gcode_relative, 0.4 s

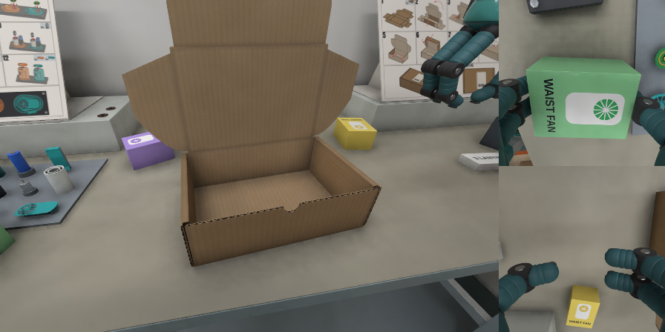R 501 -300 162, 0 0 -100, -21 98 0, 40, tips 0 -29 130, 12 28 131, -12 28 131. L 347 364 37, 1 1 -100, 100 -1 1, 82, tips 0 50 145, 12 -49 147, -12 -49 147. Base. Head 0 33. Camera 197 0 253, 84 0 -55, 0 -100 0

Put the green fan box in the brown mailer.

T1 G91 G1 X0.0 Y0.0 Z0.0 A0.0 B0.0 C0.0 S40.3
T2 G91 G1 X0.8 Y-2.8 Z64.6 A0.0 B0.0 C0.0 S67.2
T2 M100 (thumb) 0.0 6.2 1.6
T2 M100 (index) 0.0 -5.1 0.7
T2 M100 (middle) 0.0 -5.4 0.8
